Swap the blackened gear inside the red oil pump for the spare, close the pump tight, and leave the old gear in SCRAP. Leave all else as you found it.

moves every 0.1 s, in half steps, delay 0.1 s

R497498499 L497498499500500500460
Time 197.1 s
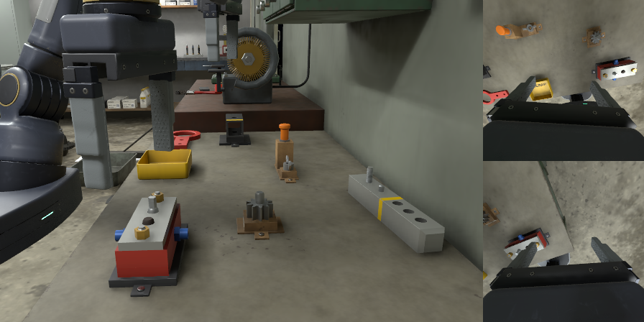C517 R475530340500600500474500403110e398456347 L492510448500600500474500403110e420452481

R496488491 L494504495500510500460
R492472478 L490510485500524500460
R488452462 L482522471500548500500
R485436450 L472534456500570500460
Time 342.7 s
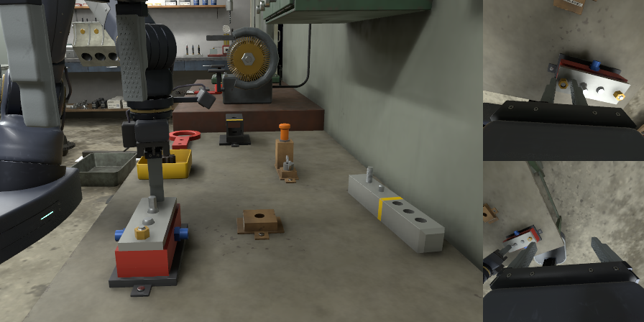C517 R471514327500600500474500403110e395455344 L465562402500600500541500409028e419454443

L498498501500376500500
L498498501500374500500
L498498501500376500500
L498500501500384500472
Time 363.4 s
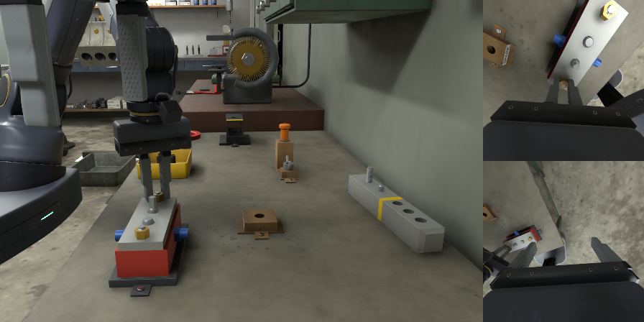C517 R471514327500600500474500403110e394455344 L465563403500600500403500475016e433458457

L498500501500616500500
L498500501501616502500
L498500501501616502500
L498500501500616500500
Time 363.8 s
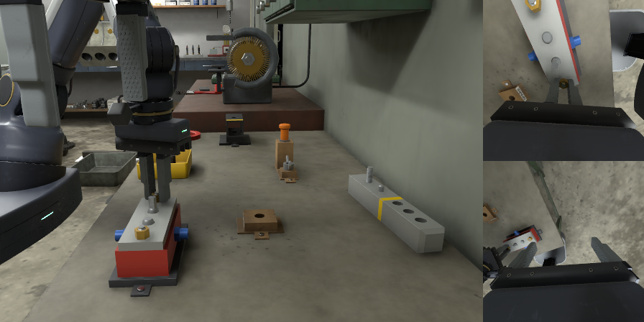C517 R471514328500600500474500403110e394455344 L465563403500600500416500554016e438461462

L498500501500612500500
L498500501500594500500
L498500501500574500500
L498500501500562500500
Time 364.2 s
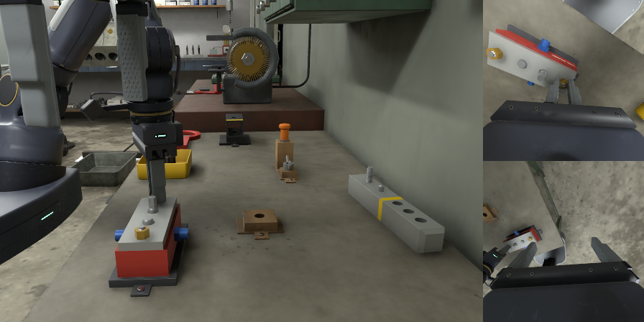C517 R471514327500600500474500403110e394455344 L465563402500600500472500596016e441464465

L498500501500556500500
L498500501500540500500
hold
hold
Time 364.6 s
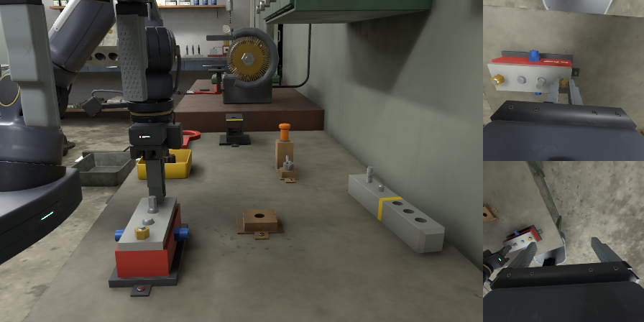C517 R471514328500600500474500403110e394455344 L465563402500600500502500600017e443465467

hold
hold
L498500501500504500513
hold
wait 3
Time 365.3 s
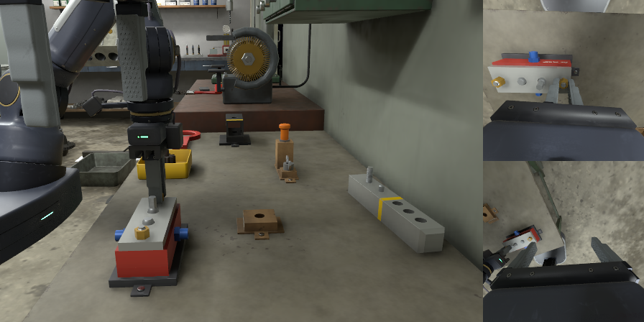C517 R471514328500600500474500403110e394455344 L465563402500600500503500600027e443465467

hold
hold
hold
L498476501
L497450502500500500540
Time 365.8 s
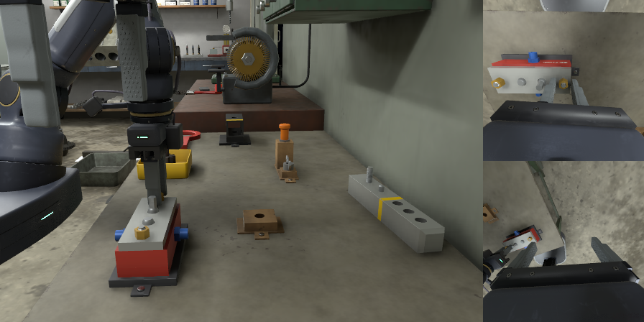C517 R471514327500600500474500403110e394455344 L465563403500600500504500600030e442465467

L490418507500500500540
L481400515500500500540
L461398532500500500540
L442408547500500500540
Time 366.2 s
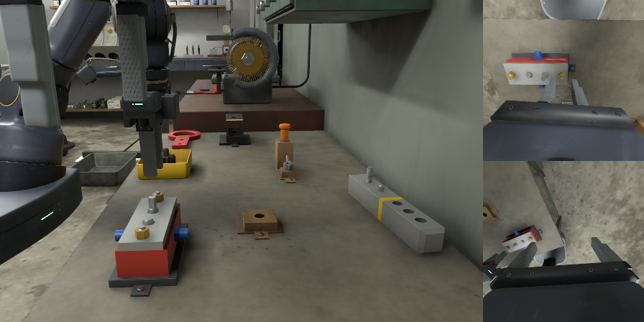C517 R471514327500600500474500403110e394455344 L461544406500600500504500600047e433458474

L430432558500500500540
L430452558500500500540
L444474546501500502535
L459484533
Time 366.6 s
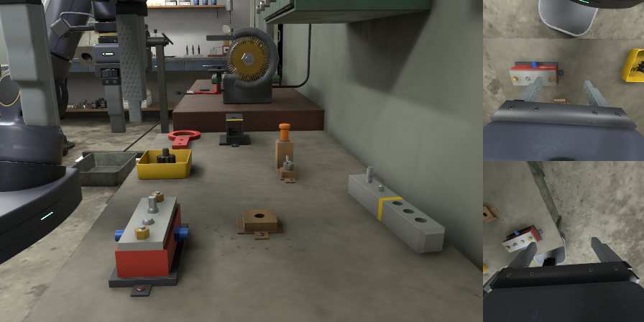C517 R471514328500600500474500403110e395455344 L449533416501600500504500600097e417452485

L480494516
hold
hold
L498500501
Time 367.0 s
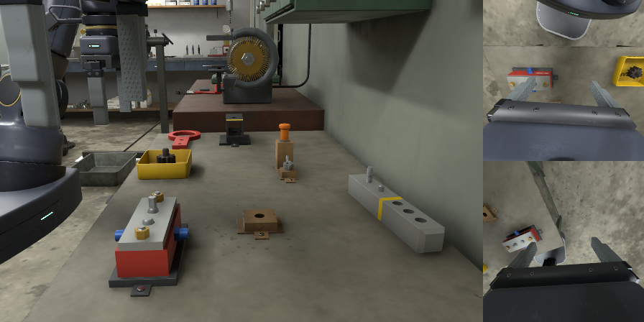C517 R471514328500600500474500403110e395455344 L446532418500600500504500600110e415451487

hold
hold
hold
hold
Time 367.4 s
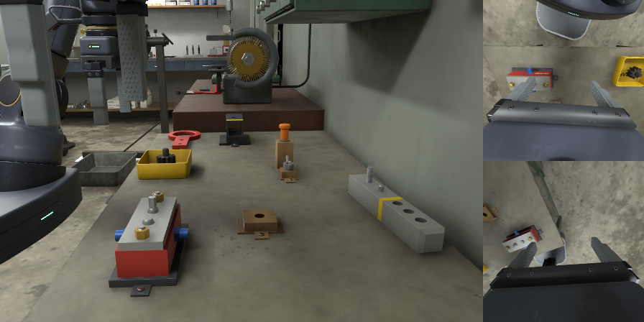C517 R471514328500600500474500403110e395455344 L446532419500600500504500600110e415451487

hold
hold
hold
hold
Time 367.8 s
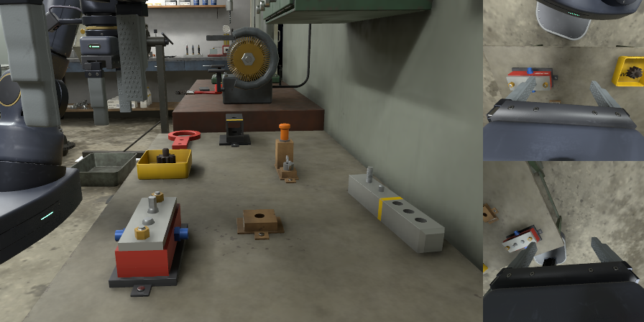C517 R471514328500600500474500403110e395455344 L446532419500600500504500600110e415451487

done
